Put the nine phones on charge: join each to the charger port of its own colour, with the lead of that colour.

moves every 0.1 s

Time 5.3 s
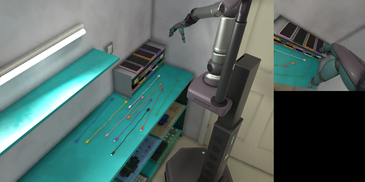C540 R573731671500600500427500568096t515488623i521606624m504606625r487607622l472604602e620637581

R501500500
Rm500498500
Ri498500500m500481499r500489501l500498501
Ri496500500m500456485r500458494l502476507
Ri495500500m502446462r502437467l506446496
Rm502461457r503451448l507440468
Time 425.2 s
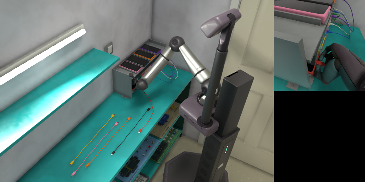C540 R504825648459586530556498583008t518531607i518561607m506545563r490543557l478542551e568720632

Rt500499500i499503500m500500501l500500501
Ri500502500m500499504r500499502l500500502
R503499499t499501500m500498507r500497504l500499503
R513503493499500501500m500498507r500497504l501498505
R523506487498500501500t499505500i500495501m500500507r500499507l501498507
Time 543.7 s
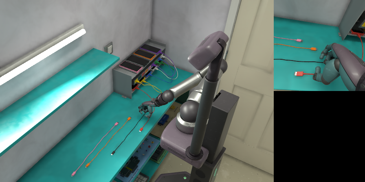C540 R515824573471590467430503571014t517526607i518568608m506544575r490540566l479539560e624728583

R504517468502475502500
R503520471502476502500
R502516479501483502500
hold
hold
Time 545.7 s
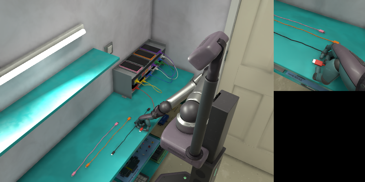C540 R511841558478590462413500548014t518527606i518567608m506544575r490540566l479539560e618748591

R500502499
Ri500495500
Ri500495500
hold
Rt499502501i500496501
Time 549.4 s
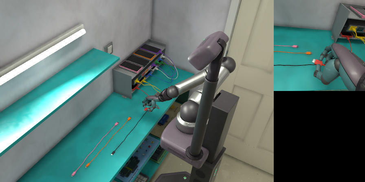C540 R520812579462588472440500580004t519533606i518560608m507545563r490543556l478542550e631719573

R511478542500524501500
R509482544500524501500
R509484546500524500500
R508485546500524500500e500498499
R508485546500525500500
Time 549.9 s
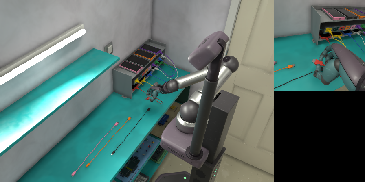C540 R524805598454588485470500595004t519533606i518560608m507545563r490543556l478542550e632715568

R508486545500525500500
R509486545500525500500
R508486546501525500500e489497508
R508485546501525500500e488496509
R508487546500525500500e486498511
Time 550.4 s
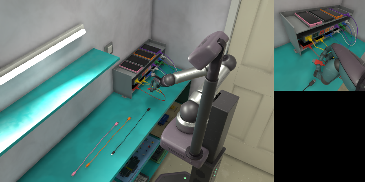C540 R527799617452588502504500600004t519533606i518560608m507545563r490543556l478542550e630714570

R508489546500524500500e483498513
R509495550500523500500e482503517
R510502554500522499500e481508521
R510509557500521500500e481515524
R509515558500520500500e478521527
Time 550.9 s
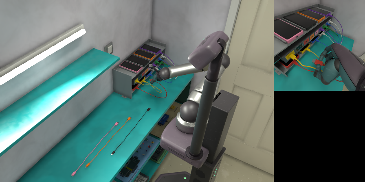C540 R531799639455588516534501594004t519533606i518560608m507545563r490543556l478542550e623715577

R504517555501518500500e477523528
R498518551501516499500t500506497i502492496e475523528
R491517543501511499500t500508496i502491495
R485516536500508500500t500509496i502489494
R481516530500505500500t500511495i502488493
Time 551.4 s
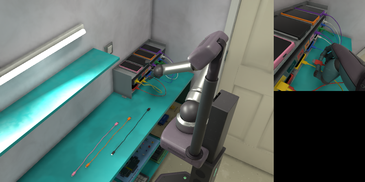C540 R530806658458588524551501586004t519533606i518559608m507545563r490543556l478542550e613724588

R480514526500504500500t500509495i502490494
R485510517t500505497i501493496m500501499
R492505509
R498500502501501500500
hold
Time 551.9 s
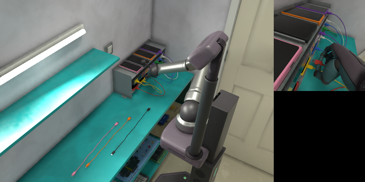C540 R525810664459588525553500585005t519533606i518559608m507546562r490543556l478542550e606728593

hold
R500499499
R497498501501499500500
R492496504502497499500e496504503
R488496506502496499500
R488496506
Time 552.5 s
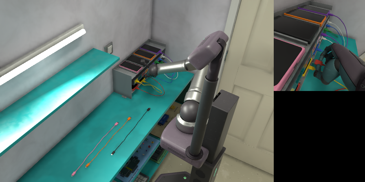C540 R523809666459588526551499586005t519533606i518559608m507546562r490543556l478542550e605729593

R491498504
R493498502
R495499501
R494499501
R495499501500501500500
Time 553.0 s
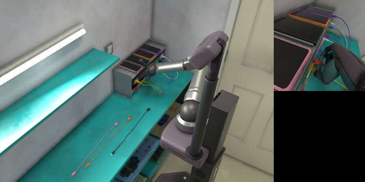C540 R520809667459588525550498586005t518533606i518560608m507546562r490543556l478542550e603730594

Rt500506497i502492495m500499501
Rt501507497i502490495
Rt501509496i502489494
Rt501510495i502488493
Rt502512494i503487492
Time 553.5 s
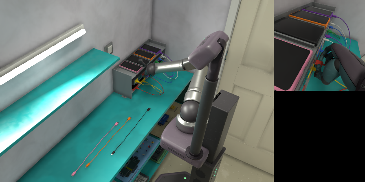C540 R520809668460588526551498586004t518533606i518560608m507545563r490543556l478542550e602730595

R497499499t502516492i503483490l500500501
R494499500499501502500t504524485i505476482r500500501
R491499500499502503500t504527482i503474479
R488499501499502503500t505528481i504473478
R487499501499502502500i506473478r500500499
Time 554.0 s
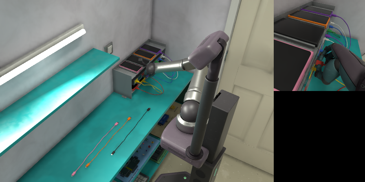C540 R519809668458587526553500585004t516534606i519560608m507545563r490543557l478542551e601731595

hold
Rt507528480l501500499
R493499499
hold
hold
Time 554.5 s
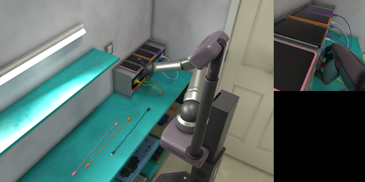C540 R517809669458587526554501584004t518534607i518560608m507545563r490543556l478542551e599731596

hold
R495499498
hold
hold
hold
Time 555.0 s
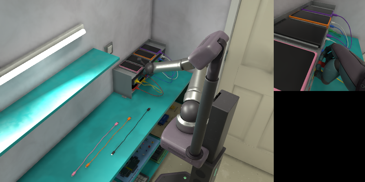C540 R517809669458587526554501584004t518534607i518560608m507545563r490543556l478542551e599731596

hold
hold
R498499499501497499500t502516491i503484491
R500499500503495499500t499500500i500499500
R500499500503495499500t500498500i499502500
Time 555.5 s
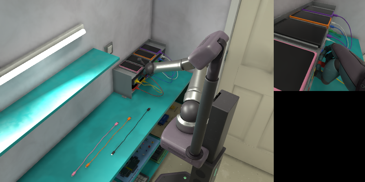C540 R517809669458587526553500585004t518534607i519560608m507545563r490543556l478542551e600731596

Rt500495501i498504500
Rt500494500i499506500m500499503r500499502l500499501
Rt500495500m500500506r500498506l501498505
Rt500496500i500502500m500500506r500499504l500499504
R502498498t500499500m500500506r500499503l501498504
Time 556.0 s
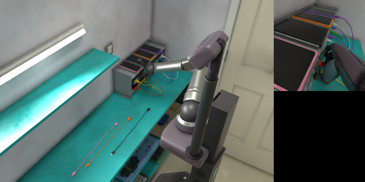C540 R517809669458587526550498587013t517527607i517566608m507544568r490541560l478540554e600731595

R507498495t500501500m500499505r500499505l500499504
R513499491l501499504
R518500488m500500502r500501503l500500503e517497493
R519501487r500500502e518498493
R515501490r500500501
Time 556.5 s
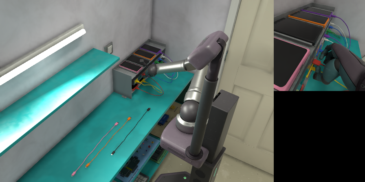C540 R522809666458587526550498586012t517528607i518566608m507543574r490540565l478539559e605730593

hold
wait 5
R500498498
hold
hold
R499500498499504500500
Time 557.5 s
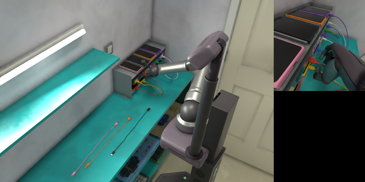C540 R524809665458587526550498586012t517528607i518566608m507544574r490540566l478539559e607729593

R498502498498507501500t500505500i500495500
R497502498498507501500
Ri501494500
R500500498500502500500i501495500
Rt500501500
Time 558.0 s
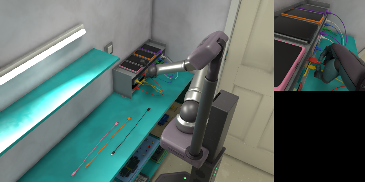C540 R523810665459587527556500583003t518533607i519559608m507544574r490540566l478539559e604730594

Rt500502500
Rt500503500
Rt500501498i500497498
R499499499t501507495i501491495m500500498r500500498l501500498
R496499501t500502499i500497499m499500500r499500500l501500500
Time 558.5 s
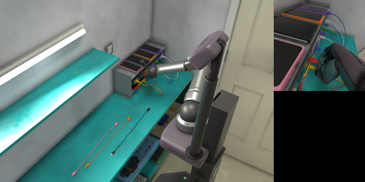C540 R523810665459587528556500583000t518538604i519554606m507544573r490540565l479539558e604730594

R492498504t501507497i501494497m500500498r500500498l500501498
R488498505t500499502i499504502m500500502r500500501l500500501
R485498505t500498503i499504502
R480498506i499505502
R479499506
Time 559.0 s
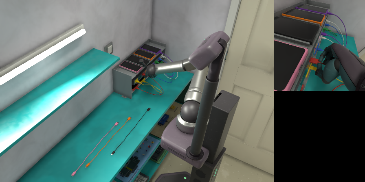C540 R522810666460587528557500582000t516538606i519556606m506544574r490540566l479539559e602730595

R479498505i499504503
Rt502497503i499503504
Rt502501500i500500502m500500499
R481498506t502503499i500498501m500500498r500500499l500500499
R482498506t502501499i500500501
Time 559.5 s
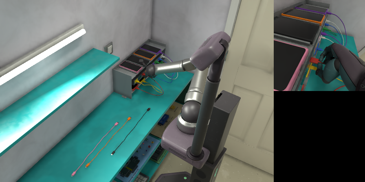C540 R522810666460587529558500581000t516539605i519557605m506544573r490540565l479539559e601731595

R483497505t502495501i499504502m499500500r500501500l501500500e494505503
R483497505t502489503i499508503m500500501r500500501l500500501e496503502
Rt502488504i499509504l500500501
Rt502488504i498509505m500500501
Rt500496500i498509506
